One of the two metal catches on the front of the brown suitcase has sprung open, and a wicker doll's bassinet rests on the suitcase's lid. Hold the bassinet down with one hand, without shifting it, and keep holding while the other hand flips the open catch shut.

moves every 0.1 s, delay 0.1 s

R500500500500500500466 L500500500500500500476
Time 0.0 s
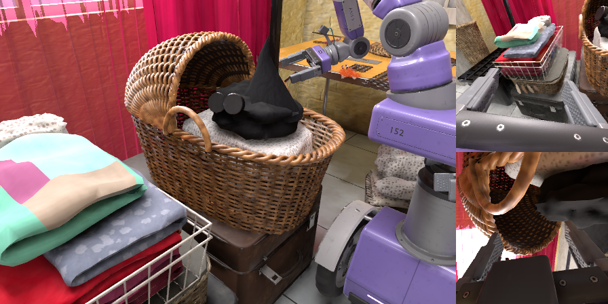C528 R543577533406531489519525405094e572489527 L576571359406517530534542584094e652490344

R492490495502497501500 L498500500499499498500
R481473488506491502500 L496501500498498495500
R472463482508487501500 L494502500497497492500
R467462479509485500500 L492502501497496490500
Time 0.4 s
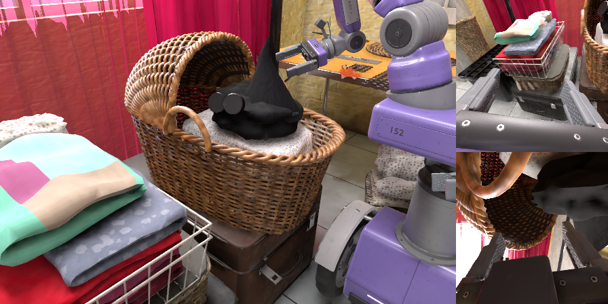C528 R536567528407531480530532410073e572479518 L574572358407524527535542584076e651486346

R465464478509484500500 L490501502496496488500
R465466477509484499500 L488501501495495487500
R464468476510484498500 L487501501495495486500
R463469475510484498500 L486500502496495486500
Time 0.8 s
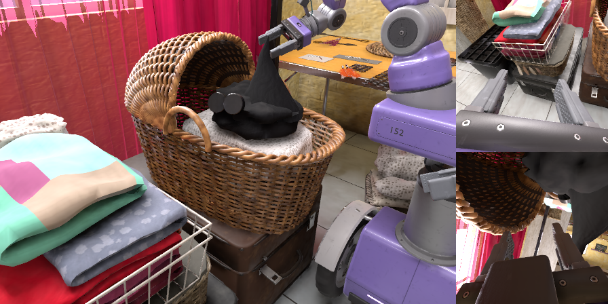C528 R520552518414537463550543425060e577466502 L569572359411543518537541583070e649478354

R463472474510485497500 L486499502496494486500
R462476473511485497500 L485499502496494487500
R461481471511486496500 L485498502497495487500
R460487469512487495500 L484498503497495487500
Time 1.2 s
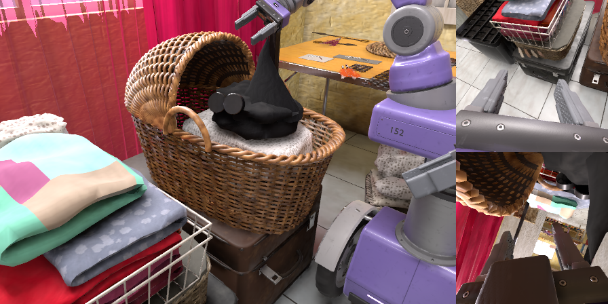C528 R503542506426548452568550446060e582461494 L563572360421560509538537585070e646472362

R462495466512488495500 L484497503497494488500
R464504462512489494500 L483497504498494489500
R469513459512491494500 L483496504499495489500
R474518457511493494500 L482496504499495490500
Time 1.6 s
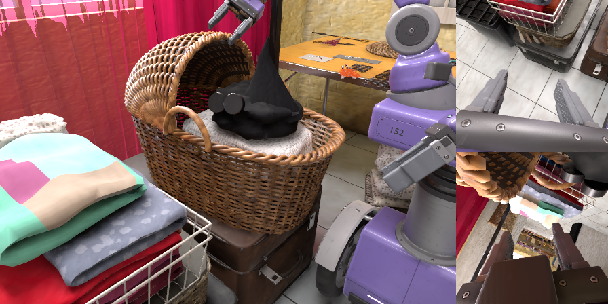C528 R488543489440563451580552468060e578462493 L555571362432574501537533587070e642469369

R481523456510495494500 L482495504499494491500
R486526456510497494500 L482494505499494492500
R491528455509498495500 L481494505500495492500
R495529455508498496500 L481495505501495493500
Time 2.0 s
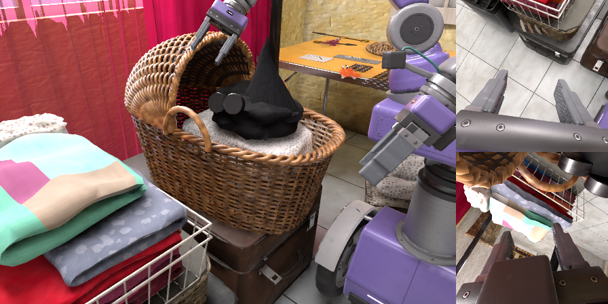C528 R481554470448574457585548481060e571465491 L547568364443582495534529589070e636470372

R499531456508499497500 L481495505501495494500
R502531456507499498500 L481494507502496494500
R504532457506499498500 L481494507503497495500
R505533457506499499500 L481494506504497495500
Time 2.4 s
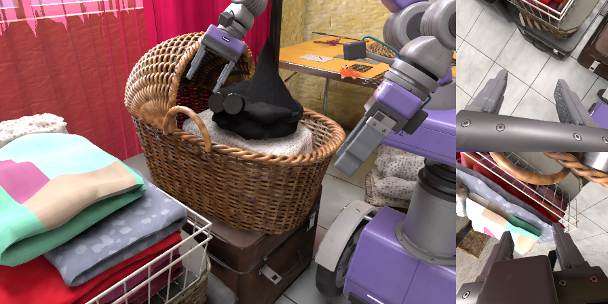C528 R481568451452580465588547487060e562469486 L539566366451587494531523592070e631474371

R507535459506499499500 L480494507505497496500
R509538462507499498500 L481494508505497496500
R509540465508498499500 L482494508506498496500e487515493
R509541467510498499500 L481494508506499497500e488518489
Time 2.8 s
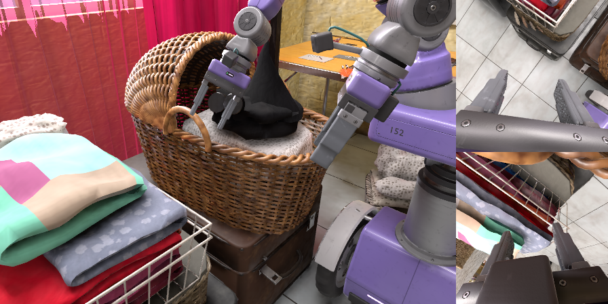C528 R485584433454585472589546494060e551475472 L530563370457590500528514595070e624480369

R510543470512498500500 L482494508507499498500e488520489
R512543471514498501500 L482494509507500498500e488520491
R513544475515498502500 L483494510507500498500e487519494
R514544476516498504500e506532425 L483495512507500499500e486518496
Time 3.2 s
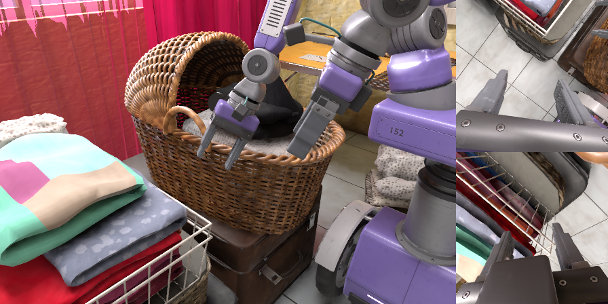C528 R490606420454588491588547508060e547485446 L522560374460591510528501596070e619488366

R515547481517497505500e513539424 L484496514507501499500e487519497
R516547486518496505500e518545430 L484496515507501500500e486518500
R518549493518495505500e521550440 L485497519506502500500e487515503
R521549498517494505500e524553448 L487498524505502500500e487515503
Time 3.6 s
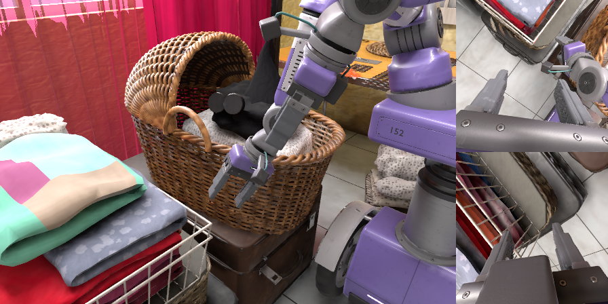C528 R497624415448585508584549525060e554504416 L516559381461590519529493595070e613496366

R522549502516493504500 L489501529504503500500
R523548505516492503500 L491503533502503500500
R525547508516491501500 L493506540500503500500
R527546510515490499500 L495511546498504500500
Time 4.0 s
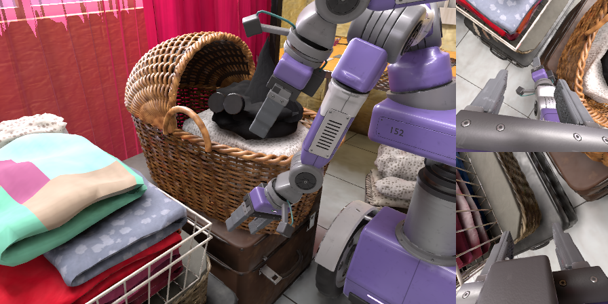C528 R507645417442579522577544546060e565528400 L512560395462590524533489594070e607499370

R530545511512490496500 L498516548496504500500
R532544512510490493500 L500519549494503501500
R535543514509491490500 L502521549493503503500
R536542515508492487500 L503522549493504505500
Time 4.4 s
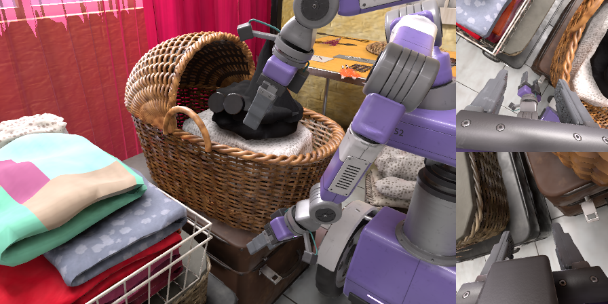C528 R520665422446580527572528563060e571546397 L511568417462591518539497592070e602498381

R537540515506493486500 L505523548494504505500
R537538516505494486500 L506524547494503506500e494492537
R534535516504495486500 L507524545495503507500e495491540
R532532515503495486500 L508522543496503507500
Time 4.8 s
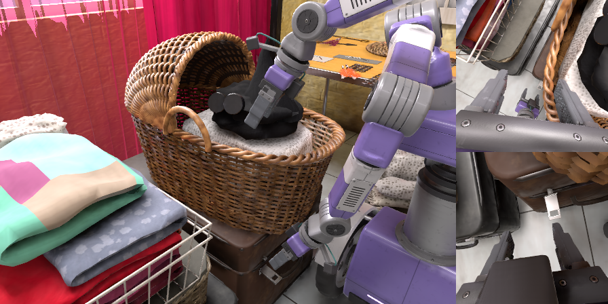C528 R536681429461587529570507571060e572557400 L514578437455588513543509590070e599495397

R522522510502497490500 L506515530497502505500
R510509504 L503506513
R501501500
L500500499
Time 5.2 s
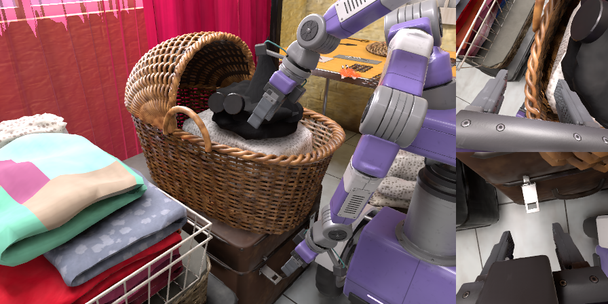C528 R542687432468590530568500573060e573562401 L515583445451586511544514589070e599494405

hold
hold
R500501500 L500501500
R500506500e499505500 L500506500e500506500
R500514500e499513500 L500514500e500514500
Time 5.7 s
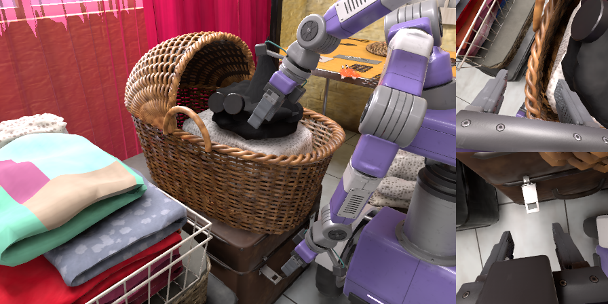C528 R542687432468590530568500573060e572563401 L515583445451586511544514589070e599495405

R500520500e500520500 L500520500e500520500
R500521500e501521500 L500521500e500521500
R500518500e499518499 L500518500e501519500
R500512500e498511499 L500512500e501514500
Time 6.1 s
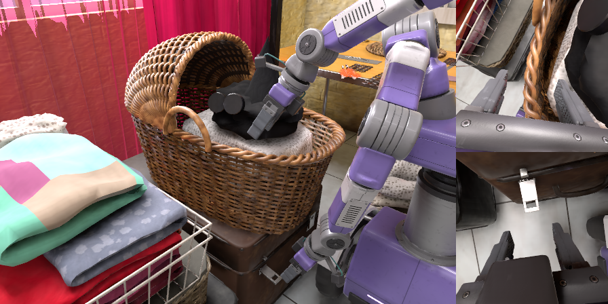C528 R542696432468590530568500573060e572571401 L515592445451587511544514589070e599503405

Re499504500
hold
hold
R500501500
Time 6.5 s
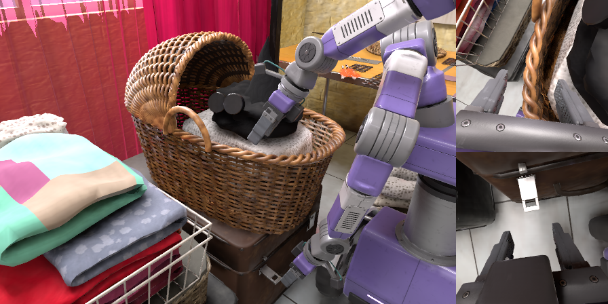C528 R542698432468590530568500573060e572572401 L515593445451586511544514589070e599505405

hold
R500503500500499500460 L497507501500500500492
R500510502500499500460 L489521505
R499515504500500500460e495513508 L484531507501499500486
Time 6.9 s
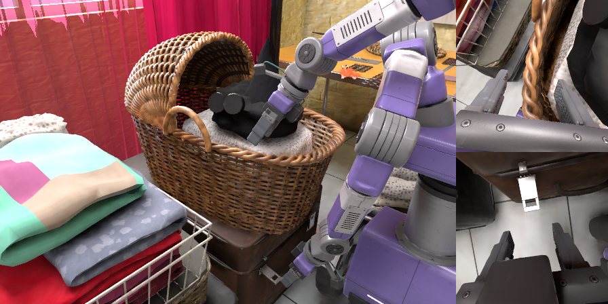C528 R542699432467590530567500574058e572574402 L514596445451586511544514589070e597508406

R498516504499500500460e489513512 L484530506
R499516503499499500474e488512513 L487524504500500500487
R500516503e488513514 L490517503
R499513503e490511512 L494512501
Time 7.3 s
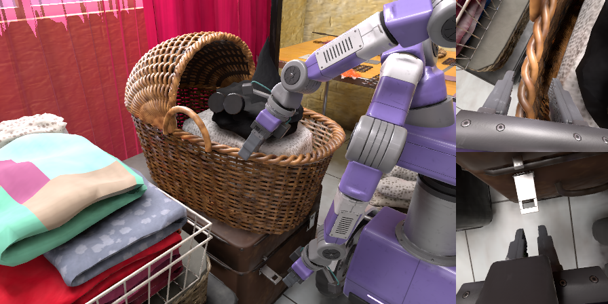C528 R541706434467590529567500574017e568580407 L508608448452587511544513589052e592520409

Re495505506
hold
hold
L500500500500500500468
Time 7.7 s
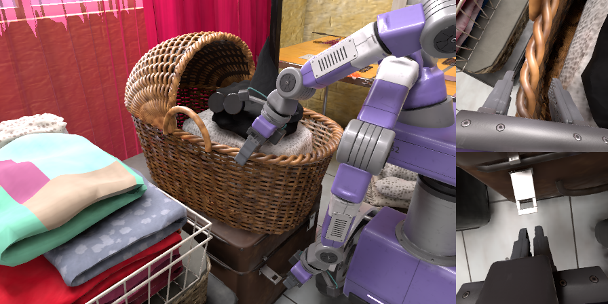C528 R541708434467590529567500574010e566581409 L507610448451587511544513589052e592521409

hold
hold
hold
hold
hold
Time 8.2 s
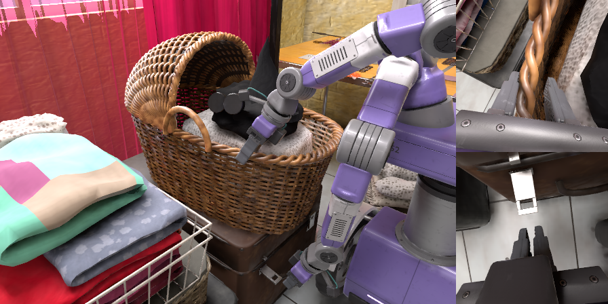C528 R541708434467590529567501574010e566581409 L507610448451587511543513589039e592521410

hold
hold
L499502500
L499505500
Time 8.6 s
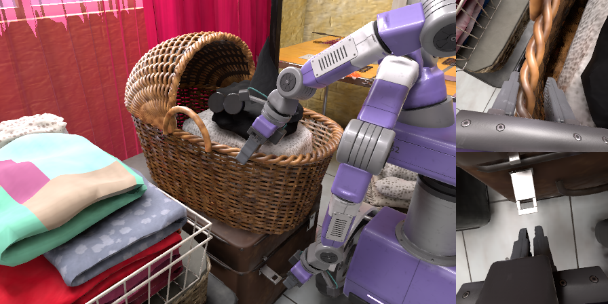C528 R541708434467590529567501574010e566581409 L507610448451586510542513590038e592521410

R499506501e498505505 L499507500
R497516503e494514514
R494520505e490518520
R492517506e488515520
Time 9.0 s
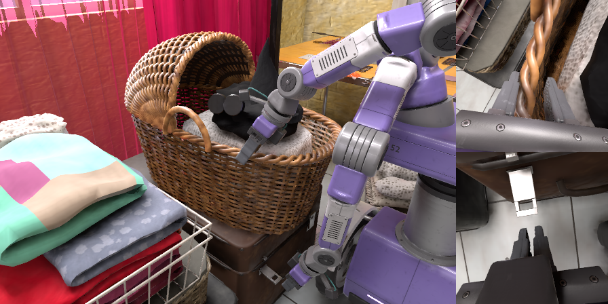C528 R540714436467590529567500574010e564586414 L507610448450586510542513590038e592521411

R492510507e488509517
R492504507e489503512
R493497506501500501500e491498507
R495491504502500502500e493493501
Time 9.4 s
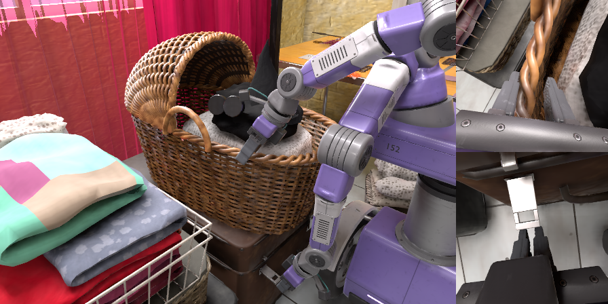C528 R537716438467590529567500574010e559588419 L507610448450586510542513590038e592521411

R496487504504500504500e498492495
R494485505507500508500e504495492
R492484507509500510500
R492486507509500509500
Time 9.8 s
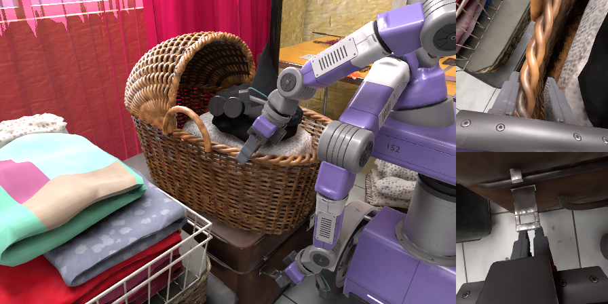C528 R535709440459583537567500574010e560586416 L507610448450586510541513590038e592521411

R491488508508500508500
R490489509507500508500
R489490510506500507500
R488491511505500505500
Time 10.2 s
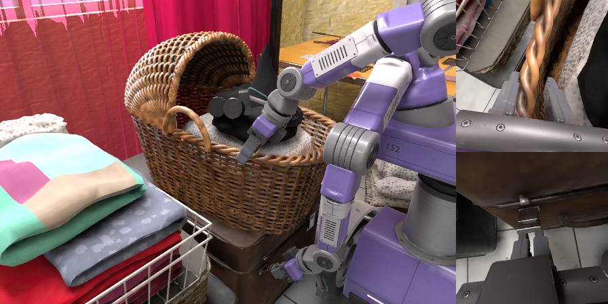C528 R531704443450574545567500574010e562586415 L507610448450586510541513590038e592521411

R488493511504500503500
R489496510
R495498504
R505500495
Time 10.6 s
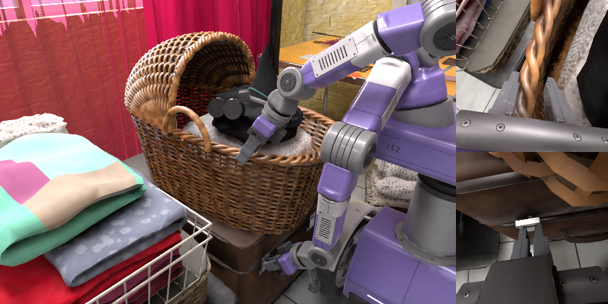C528 R527702447448571548567500574010e561586416 L507610448450586510541513590038e592521411

R515501485498499499540
R524502478496500497540
R529501474495500494540
R531501472494500492540
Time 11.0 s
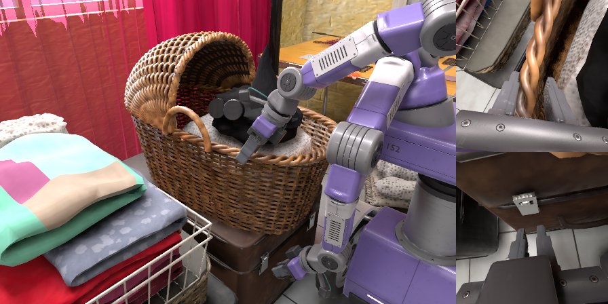C528 R538702437452577543567500575038e564583412 L507610448450586510541514590038e592521411

R529500474493500492540
R524498479495500494540e506489489
R516498485497500496534
R508500493
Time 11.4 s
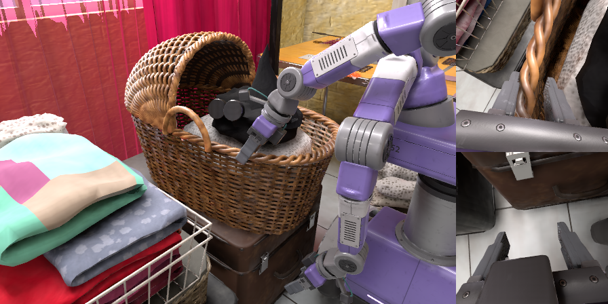C528 R547701429458582538566500575089e566578408 L507610448450586510541514590038e592521411

hold
hold
hold
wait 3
L501507501500502499516
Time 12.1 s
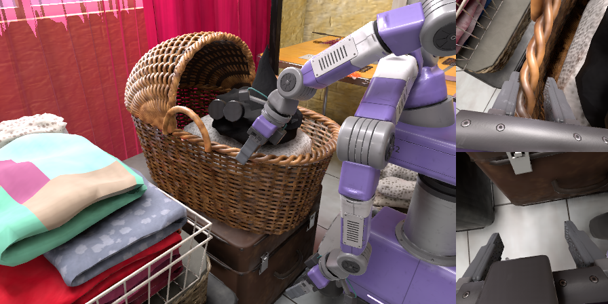C528 R547702429458583538567500575094e566578408 L507610448450586510541514590038e592521411

hold
hold
hold
L500504501
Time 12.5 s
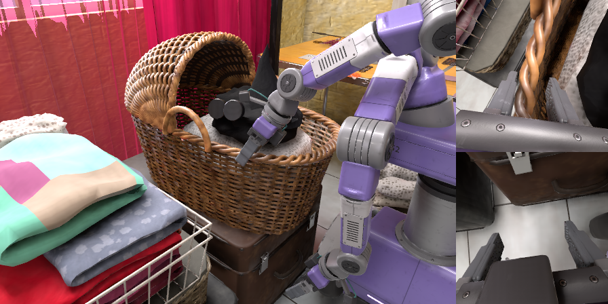C528 R547702429458583538567500575094e566578408 L507611448451586510542514590054e592522411

hold
L501499500
L504490499
L509477497500501500540
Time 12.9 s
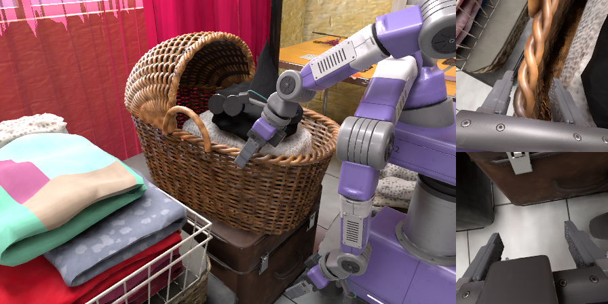C528 R547702429458583538567500575094e566578408 L508608448451587511543513589054e592520410

L514469495
L516466492
L514463487
L511461481
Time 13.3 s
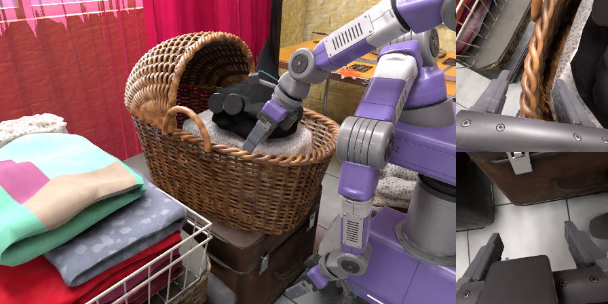C528 R547702429458583538567500575094e566578408 L513595444451586511544513589079e598507404

L506462474
L501464470
L497469468
L494473469
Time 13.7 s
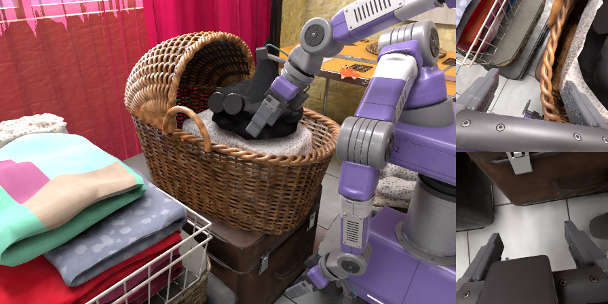C528 R547702429458583538567500575094e566578408 L514578430451586511544513589094e604500393

L494479474
L494485480
L496492489
hold
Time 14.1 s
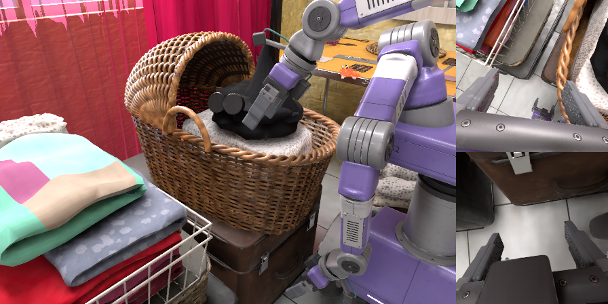C528 R547702429458583538567500575094e566578408 L512572423451587511544513589094e606499387

hold
L500501500
hold
hold
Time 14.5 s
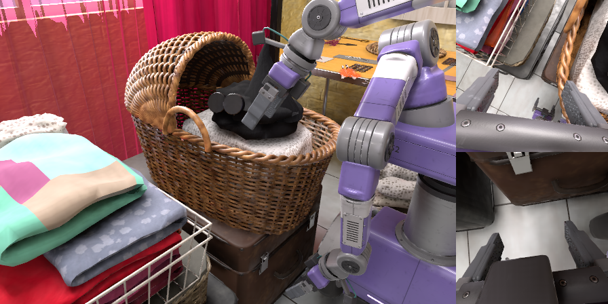C528 R547702429458583538567500575094e566578408 L512572423451587511544513589094e606499387

hold
hold
hold
hold
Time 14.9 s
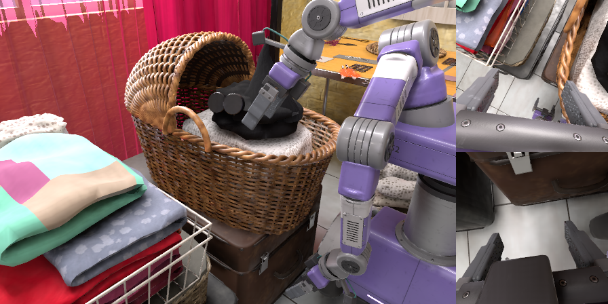C528 R547702429458583538567500575094e566578408 L512572423451587511544513589094e606499387

done
